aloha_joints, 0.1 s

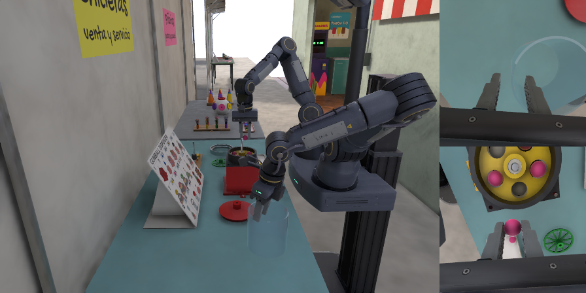R joints 15 20 39 115 -34 64 -39, 367 -148 219, -2 0 -100, 99 -15 -2, 23. L joints -87 -32 -103 114 -50 54 -29, 369 391 154, 17 -13 -98, -58 -81 1, 33. Torso joints 502. Base. Camera 484 1148 641, 0 -94 -34, -100 1 -2
[-1.526, -0.553, -1.796, 1.987, -0.881, 0.945, -0.510, 0.30, 0.266, 0.341, 0.685, 2.012, -0.590, 1.115, -0.673, 0.20, 0.502, 0.000, 0.000, 0.000]

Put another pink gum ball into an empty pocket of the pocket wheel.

[-1.526, -0.553, -1.796, 1.988, -0.880, 0.946, -0.510, 0.30, 0.187, 0.422, 0.693, 1.957, -0.639, 1.129, -0.659, 0.17, 0.502, 0.000, 0.000, 0.001]
